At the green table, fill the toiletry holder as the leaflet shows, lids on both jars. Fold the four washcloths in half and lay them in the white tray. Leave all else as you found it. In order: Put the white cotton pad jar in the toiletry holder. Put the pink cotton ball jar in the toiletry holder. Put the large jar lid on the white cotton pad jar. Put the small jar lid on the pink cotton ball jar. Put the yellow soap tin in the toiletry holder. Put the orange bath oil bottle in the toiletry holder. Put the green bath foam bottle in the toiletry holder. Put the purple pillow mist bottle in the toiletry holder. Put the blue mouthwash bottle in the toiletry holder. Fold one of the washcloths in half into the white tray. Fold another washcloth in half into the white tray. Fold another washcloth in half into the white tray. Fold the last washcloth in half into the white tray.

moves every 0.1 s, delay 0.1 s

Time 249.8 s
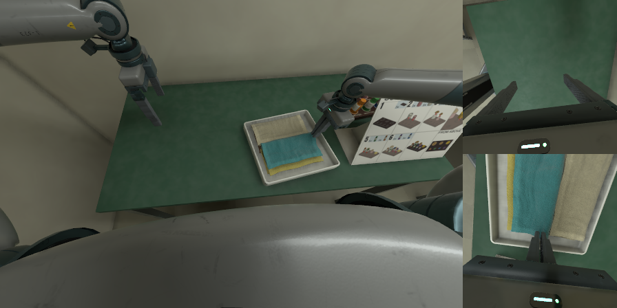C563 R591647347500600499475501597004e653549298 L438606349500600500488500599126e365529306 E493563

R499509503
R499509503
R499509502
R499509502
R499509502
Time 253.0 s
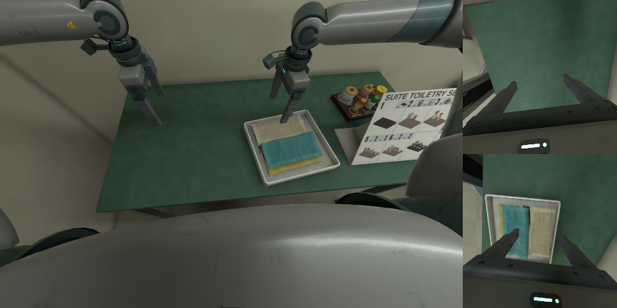C563 R540614357500600500481500598110e621533333 L439606348500600500488500599126e366528305 E493563

R443478506500502500500
R450481505500502500505
R461485503
R473489502
R485493501
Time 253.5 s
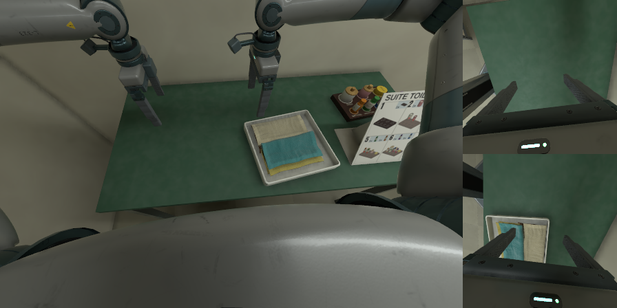C563 R520606359500600499484501599128e603528342 L439606348500600500488500599126e366528305 E493563

hold
hold
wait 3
R501499499
R502500499
hold
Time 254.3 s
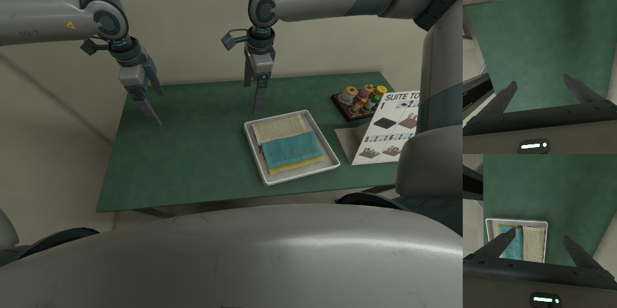C563 R519606359500600500483500599128e602528342 L439606348500600500488500599126e366528305 E493563

hold
hold
hold
hold
hold
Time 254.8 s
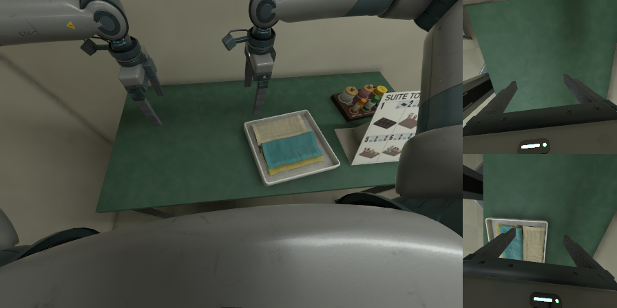C563 R519606359500600500483500599128e602528342 L439606348500600500488500599126e366528305 E493563

hold
hold
hold
hold
hold
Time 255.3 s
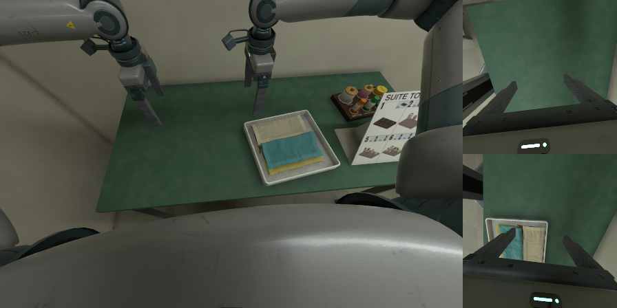C563 R519606359500600500483500599128e602528342 L439606348500600500488500599126e366528305 E493563

done
